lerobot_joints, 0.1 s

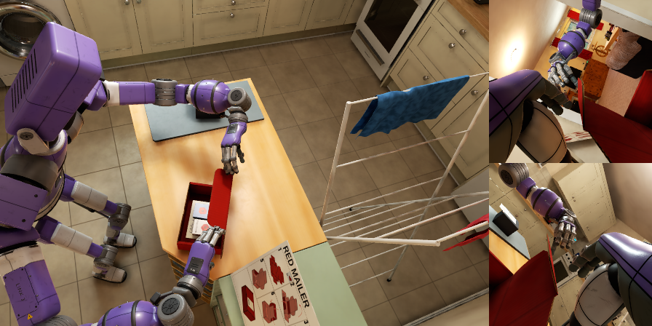R joints 83 56 -46 89 132 -58 -84, 560 -162 1049, 38 52 -76, -6 84 54, 85, tips 15 -3 125, 21 97 125, 4 97 125, -13 98 122. L joints 82 38 -33 73 121 -78 -99, 588 128 1034, 38 -60 -70, 37 79 -48, 84, tips 15 3 124, 21 -97 126, 4 -97 126, -13 -97 122. Torso joints 417. Base. Camera 580 -431 1986, 3 51 -86, 99 12 11
{"right_j1.pos": 83.1, "right_j2.pos": 56.5, "right_j3.pos": -46.3, "right_j4.pos": 89.2, "right_j5.pos": 132.0, "right_j6.pos": -58.0, "right_j7.pos": -83.5, "right_grip.pos": 88, "right_thumb_x.pos": 14.7, "right_thumb_y.pos": -3.1, "right_thumb_z.pos": 124.5, "right_index_x.pos": 21.1, "right_index_y.pos": 96.5, "right_index_z.pos": 125.5, "right_middle_x.pos": 4.0, "right_middle_y.pos": 96.9, "right_middle_z.pos": 125.4, "right_ring_x.pos": -12.6, "right_ring_y.pos": 97.7, "right_ring_z.pos": 121.6, "left_j1.pos": 81.7, "left_j2.pos": 38.0, "left_j3.pos": -33.0, "left_j4.pos": 72.6, "left_j5.pos": 120.7, "left_j6.pos": -78.4, "left_j7.pos": -99.4, "left_grip.pos": 88, "left_thumb_x.pos": 14.9, "left_thumb_y.pos": 2.7, "left_thumb_z.pos": 124.3, "left_index_x.pos": 21.3, "left_index_y.pos": -96.9, "left_index_z.pos": 125.9, "left_middle_x.pos": 3.5, "left_middle_y.pos": -96.6, "left_middle_z.pos": 125.7, "left_ring_x.pos": -12.7, "left_ring_y.pos": -97.0, "left_ring_z.pos": 121.6, "t1.pos": 416.7, "forward.pos": 0.0, "left.pos": 0.0, "turn_left.pos": 0.0}

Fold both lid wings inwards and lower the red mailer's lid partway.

{"right_j1.pos": 87.1, "right_j2.pos": 47.1, "right_j3.pos": -46.2, "right_j4.pos": 76.2, "right_j5.pos": 131.1, "right_j6.pos": -68.4, "right_j7.pos": -94.3, "right_grip.pos": 88, "right_thumb_x.pos": 14.8, "right_thumb_y.pos": -2.5, "right_thumb_z.pos": 124.4, "right_index_x.pos": 21.1, "right_index_y.pos": 96.7, "right_index_z.pos": 125.5, "right_middle_x.pos": 4.0, "right_middle_y.pos": 97.5, "right_middle_z.pos": 125.4, "right_ring_x.pos": -12.6, "right_ring_y.pos": 97.5, "right_ring_z.pos": 121.6, "left_j1.pos": 81.4, "left_j2.pos": 38.1, "left_j3.pos": -32.9, "left_j4.pos": 72.8, "left_j5.pos": 120.7, "left_j6.pos": -78.3, "left_j7.pos": -99.4, "left_grip.pos": 88, "left_thumb_x.pos": 14.5, "left_thumb_y.pos": 3.2, "left_thumb_z.pos": 124.8, "left_index_x.pos": 21.3, "left_index_y.pos": -97.0, "left_index_z.pos": 125.9, "left_middle_x.pos": 3.5, "left_middle_y.pos": -96.4, "left_middle_z.pos": 125.7, "left_ring_x.pos": -12.6, "left_ring_y.pos": -96.7, "left_ring_z.pos": 121.6, "t1.pos": 416.8, "forward.pos": 0.0, "left.pos": -0.2, "turn_left.pos": 0.0}
